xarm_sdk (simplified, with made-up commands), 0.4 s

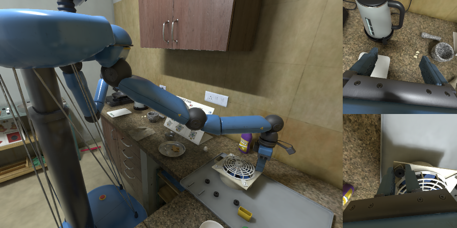R 445 -737 824, 0 0 -100, -99 -15 0, 25. L 513 338 957, 70 -12 -71, -16 -99 0, 94. Base. Camera -283 -775 1326, 73 57 -39, 63 -78 3
right.set_servo_cartesian([444.6, -737.0, 823.6, 179.9, 0.0, -81.2])
right.set_gripper_position(228)
left.set_servo_cartesian([512.7, 338.4, 957.2, 179.8, -45.1, -9.3])
left.set_gripper_position(850)
base.move(0.0, 0.0, 0.0)

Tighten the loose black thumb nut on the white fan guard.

right.set_servo_cartesian([444.6, -737.2, 824.1, 179.8, 0.1, -81.9])
right.set_gripper_position(165)
left.set_servo_cartesian([512.4, 338.7, 957.4, 179.8, -45.1, -9.3])
base.move(-0.1, 0.2, 0.0)
